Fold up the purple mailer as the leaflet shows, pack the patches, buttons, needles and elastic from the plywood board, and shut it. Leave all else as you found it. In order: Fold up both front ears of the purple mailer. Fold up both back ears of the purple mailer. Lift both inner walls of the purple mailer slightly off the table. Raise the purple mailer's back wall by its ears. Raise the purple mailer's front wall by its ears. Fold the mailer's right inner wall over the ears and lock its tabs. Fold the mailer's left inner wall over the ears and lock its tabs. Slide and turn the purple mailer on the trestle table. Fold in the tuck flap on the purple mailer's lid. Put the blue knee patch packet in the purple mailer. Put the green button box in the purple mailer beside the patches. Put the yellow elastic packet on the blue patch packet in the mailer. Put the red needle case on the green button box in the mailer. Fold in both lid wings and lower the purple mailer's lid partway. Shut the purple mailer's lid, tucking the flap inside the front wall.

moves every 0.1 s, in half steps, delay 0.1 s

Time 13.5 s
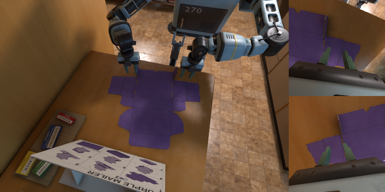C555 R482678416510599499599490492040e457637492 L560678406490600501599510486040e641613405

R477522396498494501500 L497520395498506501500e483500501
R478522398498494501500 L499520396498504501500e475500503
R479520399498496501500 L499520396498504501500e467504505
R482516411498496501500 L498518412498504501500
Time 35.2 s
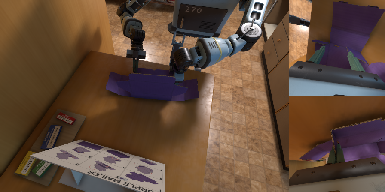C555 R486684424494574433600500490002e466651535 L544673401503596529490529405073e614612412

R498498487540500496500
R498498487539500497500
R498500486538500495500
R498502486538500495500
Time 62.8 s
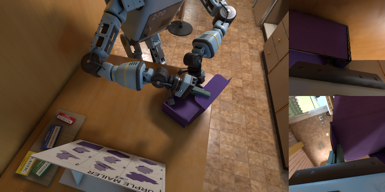C555 R569640351595513470489599510002e443637389 L579692391533589469568501573009e607620465

R507518492473496471500
R506518490474498473500
R506518490477498475500
R506516490482498480500
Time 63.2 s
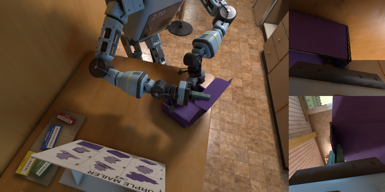C555 R570642350594483472514598488002e448649396 L579692391533589469568501573009e607620465

hold
R502510495497500499500
hold
hold
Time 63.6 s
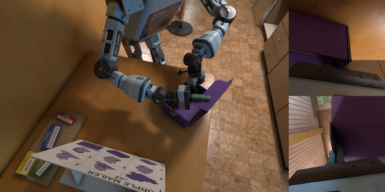C555 R570643350592472474523595479002e451652398 L579692391533589469568501573009e607620465

R502508495501500502540
R502508495501500502540
R502506495501500502540
hold
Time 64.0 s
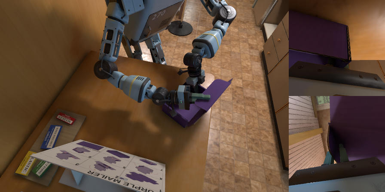C555 R570644349592472474523595479024e451652398 L579692391533589469568501573009e607620465

hold
hold
R497506499506500504500
R478496506518500518500
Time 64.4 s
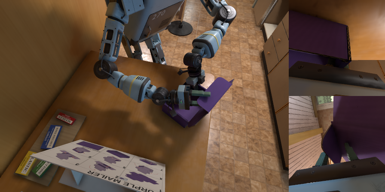C555 R570643349592472474523595479049e451652398 L579692391533589469568501573009e607620465

R457482512529500533500
R442470519537500540500
R437468526540500543500
R436466528541500545500e423364468
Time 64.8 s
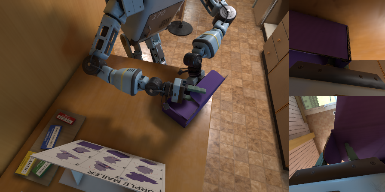C555 R562639352596497471503600497049e437641395 L579692391533589469568501573009e607620465

R435468522542502542500e438362477
R438484510545512534500e452394492
R443498492548526526500
R450514475550540516500
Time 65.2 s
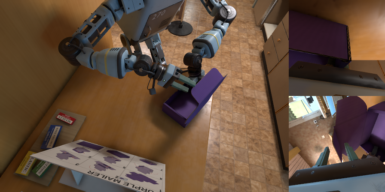C555 R547633357590534472474592529049e423615391 L579692391533589469568501573009e607620465

R457522461548548508500
R459528455547552506500
R458528458548552508500
R457528461548552508500
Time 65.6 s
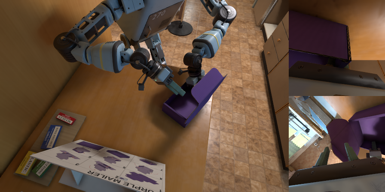C555 R537637350574554461483572567049e422612391 L579692391533589469568501573009e608620465

R457528461547554506500
R459528464547554506500
R454528464545552507500
R442530468545552507500
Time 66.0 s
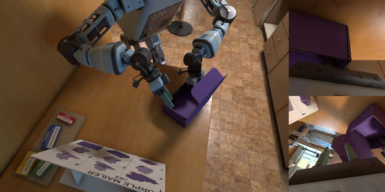C555 R527643342554573458512543590049e426615389 L579692391533589469568501573009e608620465

R424532472540552505500
R398534476530550503500
R375534480521546501500
R364532485515542499500
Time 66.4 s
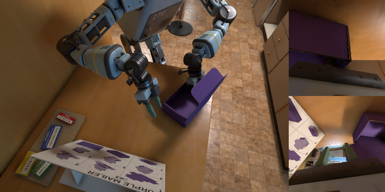C555 R510650336536586464547517587049e423611390 L579692391532589469568501573009e608620465

R362532489511540499500e446346550
R364532490509538500500
R362532489509538500500
R359532488511538499500
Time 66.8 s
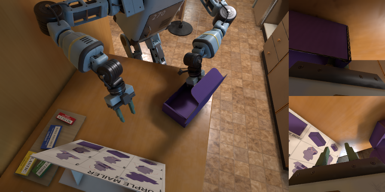C555 R480657333525590463571509570049e411582400 L579692391532589469568501573009e608621465

R358532490511538499500
R361532491509538500500
R361534491509538500500
R361534491511540499500
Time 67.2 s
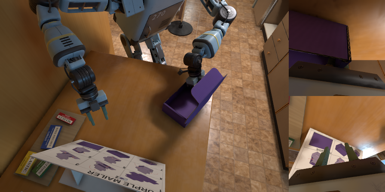C555 R449664331515592464588504547049e410570407 L579692391532589469568501573009e608621465

R363534492511540499500
R361534493511538499500
R363532492509538500500
R363532492509538500500
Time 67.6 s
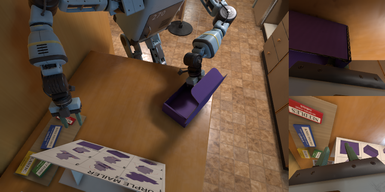C555 R419671330506595469598500519049e407573408 L579692391532589469568501573009e608621465

R378536494509534500500
R416546496506524499500
R456548497503512501500
R485530496501504502500
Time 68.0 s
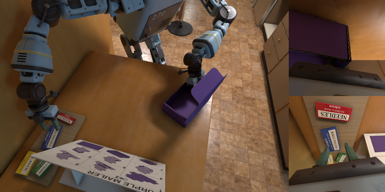C555 R393679328499596474600499494049e407583406 L579692391533589469568501573009e608621465

R496510497501502502500
hold
hold
R496516497500498500525
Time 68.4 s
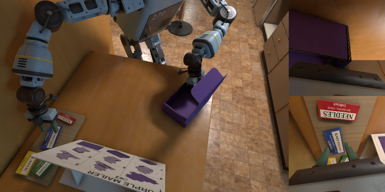C555 R391683328498597474600500492049e407586404 L579692391532589469568501573009e608621465

R491532495
R493538495
R497532495
R499530498
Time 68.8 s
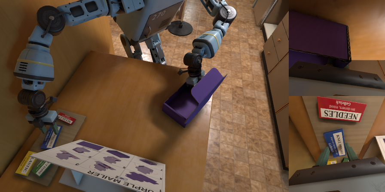C555 R389688327499597474600499493049e408591402 L579692391533589469568501573009e608621465

R500526500
R500520500501500502500
R504516498
hold
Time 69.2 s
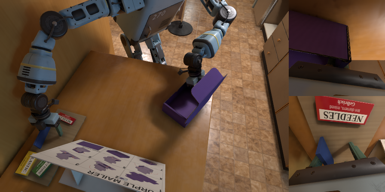C555 R389693328498597474600500493074e409594401 L579692391532589469568501573009e608621465

hold
hold
hold
R502502499500500500514
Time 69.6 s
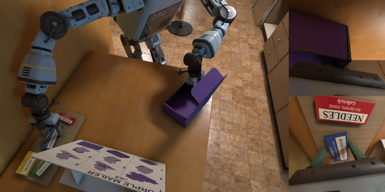C555 R389693328498597474600500493074e409594401 L579692391532589469568501573009e608621465

hold
hold
hold
R501504497
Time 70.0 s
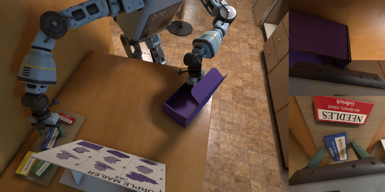C555 R389693328498597474600500493088e409594401 L579692391532589469568501573009e608621465

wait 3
R504506494500502500484
R505508491500506500500
hold
hold
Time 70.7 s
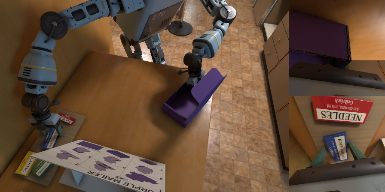C555 R389693327497597474600500490072e409594401 L579692391532589469568501573009e608621465

hold
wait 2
R505508496500500500460 L508522498497500495536
R505508496500500500460
R503508496500500500460
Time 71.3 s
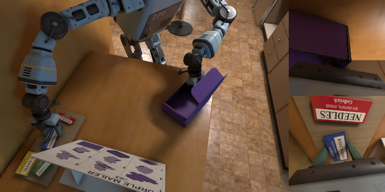C555 R390693327497597474599500490058e409594401 L579692391533589468568501573019e608621465

R503508496500500500490
R503508496502500499490
R503508496502500499490
R503494496500500500490 L506512504
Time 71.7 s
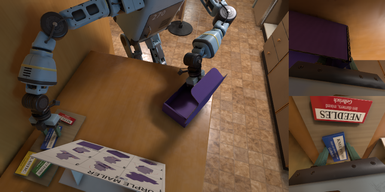C555 R390693327497597474599500490056e410595401 L579692391533589468568501573045e607621465

R503470496 L500496509
R511440499 L489470514
R529420506500498500500 L479440521e512466497
R566432513500492500500 L473424526499500498500e511456495
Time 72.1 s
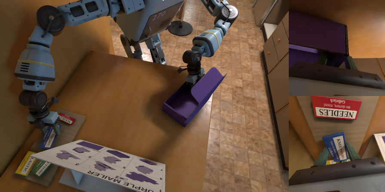C555 R392684327497597474600500490056e408589403 L578688393534589468568500573045e609620465

R607464515500486500500 L473422526e511458495
R635488518502484499500 L479424526500504500500e518460500
R645492520502484499500 L492424526500514500500e528458509
R643490520500484500500 L510430522502526499500e543456521
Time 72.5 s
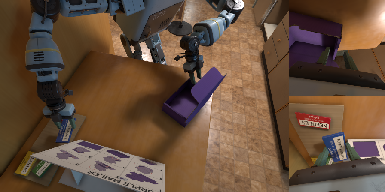C555 R416676330499597474600501500056e408577406 L573670399533588467570501571045e612610465

R645492521501482497500 L527444518502538499500e556460533
R645492521502482499500 L535452517500544500500e563464543
R643492520500484500500 L538454515500544500500
R643494520500484500500 L538454515500544500500
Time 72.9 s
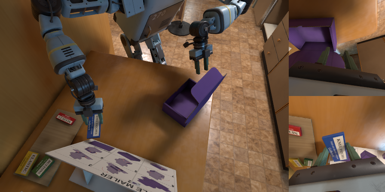C555 R447674335503597475599501513055e410576403 L578658403523588459588500548045e624601472

R641494521502484499500 L536456514500544500500
R641492521502484499500 L535456512500544500500
R643492520500482500500 L536458510500542500500
R643494520500482500500e558636459 L536460505500542500500e534474548
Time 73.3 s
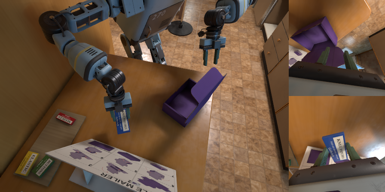C555 R478672340506597475597500525055e413593397 L586647406508588453599500517045e636595484

R641492521500484500500e581622457 L533464500502544499500
R643490520500484500500e599604457 L534464493502544499500
R641494521500484500500e613586459 L533468486500544500500
R640496528500478500500e619566465 L533470482499546498500
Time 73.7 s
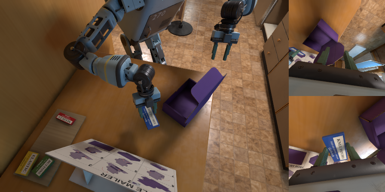C555 R509670345510597476593500537055e429620388 L594639405493588454599499484045e642591493

R636498544500472500500e610548474 L534474477499546498500
R622500557500464500500 L532474474500544500500
R606506569500458500500 L532476474500544500500
R586508570500460500500 L530476475499542498500
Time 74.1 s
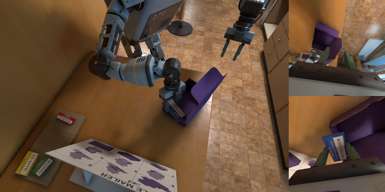C555 R537669356514597479582500558055e453632382 L601633401478588458588499452045e643590494

R569508560499464498500 L526480476499538498500
R545506543501474497500 L518486482500528500500
R520502519502488499500 L507492492500514500500
L502498499
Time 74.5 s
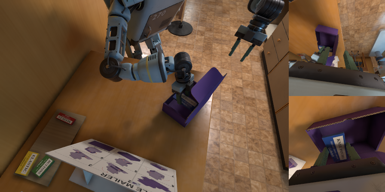C555 R550671367519597483567500575055e464636382 L606629396469588465574499432045e640592490

hold
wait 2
R498500501
R497500504
hold
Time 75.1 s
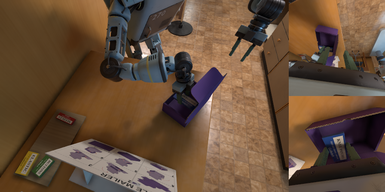C555 R550670367519597483566500575055e465636382 L606629396469588465573498432045e640592490

hold
hold
R500522500
R498546501
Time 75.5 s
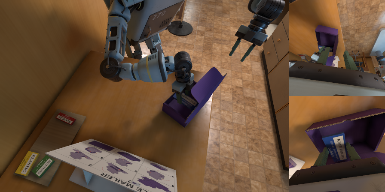C555 R550671367519597483567500575055e465636382 L606629396469588465573498432045e640592490

R500566500
R504572498
R505570496
R505560493
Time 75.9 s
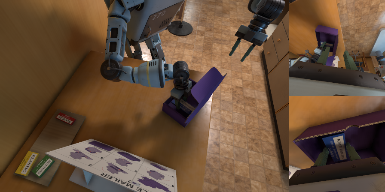C555 R550685367519597483566500575055e464640385 L606629396469588465573498432045e640592490

R505546496e503510505
R502530499
R500514500
R496508502
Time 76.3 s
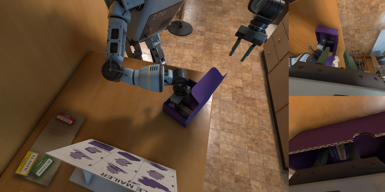C555 R551693366520596483566499575056e464643387 L606629396469588465573498432045e640592490

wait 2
R498506501 L500498500
R498504501
Re502512495 Le504504498
Re500522491 L501498497e505510497
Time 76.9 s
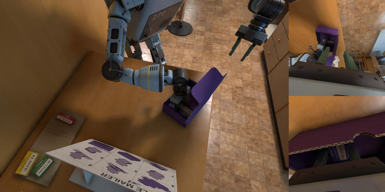C555 R551693366520596483566499575055e464643387 L606629397469588465573498432045e640592490

Re502526490 Le505518496
Re502526490 Le505516496
Re503530488 Le505520496
Re503532488 Le505522496
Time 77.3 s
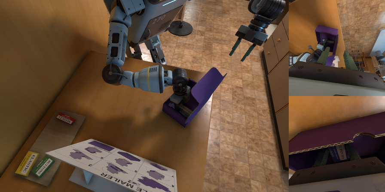C555 R551693366520596483567500575056e464648385 L606629396469588465573498432045e641595489

Re506532488 L500498500e503522496
Re506530488 L500498500e502522495
Re506530488 Le502522495
Re506528490 Le500520496
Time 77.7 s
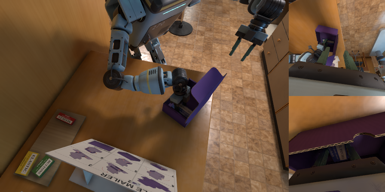C555 R551693366520596483567500575056e465655382 L606629396469588465573498432045e642600488

R499506503e506524490 L499500498e500518496
Re505520493 L499502498e500514496
Re505518496 Le501512497
Re505514496 Le499508498
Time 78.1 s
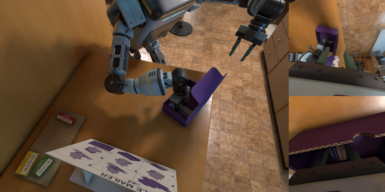C555 R551693366520596483567500575056e466660380 L606629396469588465573498432045e642604487

R499508503
hold
L500502500
hold
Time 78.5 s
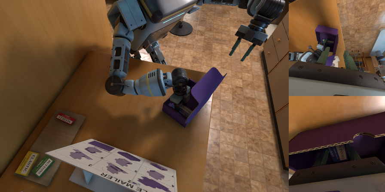C555 R551693366520596483567500575056e466662379 L606629396469588465573498432045e642604486

hold
hold
R498508501501500502513
hold
hold
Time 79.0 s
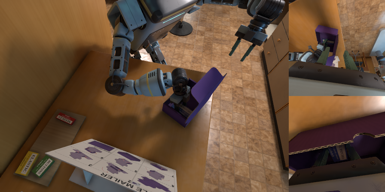C555 R551693367520596483567499575061e466662379 L606629396469588465573498432045e642605486

hold
R496494502
R490466507
R485428510
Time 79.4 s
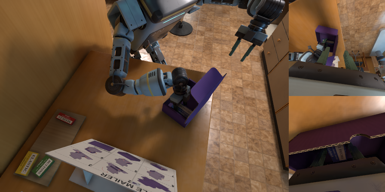C555 R550692367519597483567500575069e466661379 L606629396469588465573499432045e642605486

R477400513500502500500e490434469
R464400495497516499500e471404463
R444430458496538500500e453416476
R426462429496554500500e445450495
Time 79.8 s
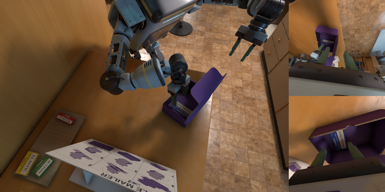C555 R544673366518596479573501568069e463649374 L606629396469588465573498432045e642605486

R414480417493562499500e437470508
R399488424491558500500
R383488445493546499500
R373486466495534498500
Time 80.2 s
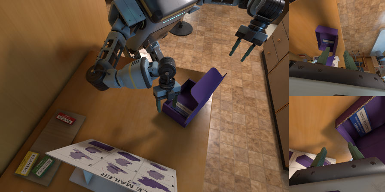C555 R524668350507595469595503532069e449640375 L606629396469588465573498432045e642605486

R368486479496528500500
R368486483496524500500
R369484485497522499500
R368484488497522499500
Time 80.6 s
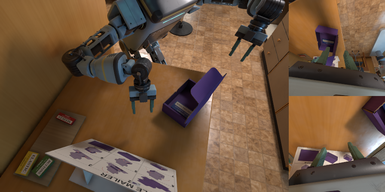C555 R495665345501594465599503511069e425628386 L606629396469588465573498432045e642605486

R368484488496522500500
R369484485496522500500e445404593
R367484486497524499500e460424588
R366486484497524499500e470440581
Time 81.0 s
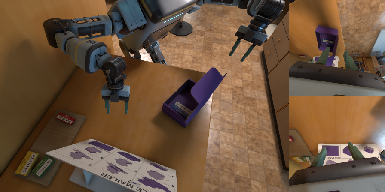C555 R467662341496593463600502494069e408604405 L606629396469588465573499432045e642605486

R367490482496522500500e479458568
R371498475497522499500
R375510462497522499500
R379520451498522501500
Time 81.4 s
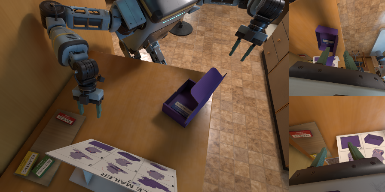C555 R438661336490592462597501477069e403594420 L606629396469588465573498432045e642605486

R383528445498522501500
R386532442498522501500
R388532438498520501500
R400532430498516501500
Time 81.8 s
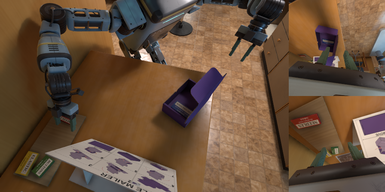C555 R413667324484592463592501462069e403596418 L606629396469588465573498432045e642605486

R424534419498512501500
R445536413
R466532414501502502500
R480534425
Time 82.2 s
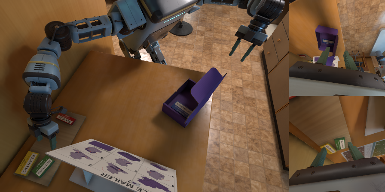C555 R397673306482591464589500455069e408608405 L606629396469588465573498432045e642605486

R490548447
R495552467
R501532484
hold
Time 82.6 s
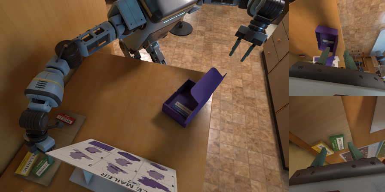C555 R394683296481591464589501455069e417622392 L606629396469588465573498432045e642605486

R502500499
hold
hold
hold
hold
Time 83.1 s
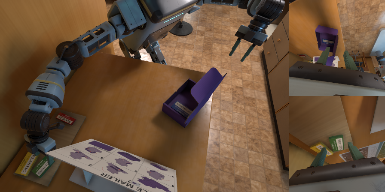C555 R394683296481591464589501455069e418623391 L606629396469588465573498432045e642605486

R502500499
hold
hold
R497514493500500500497
R496530487500500500497
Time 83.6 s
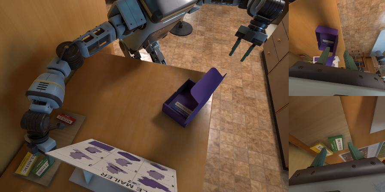C555 R394683296481591464589501455069e418623391 L606629396469588465573498432045e642605486

R498536487
R497532495
R497528499
R498524501
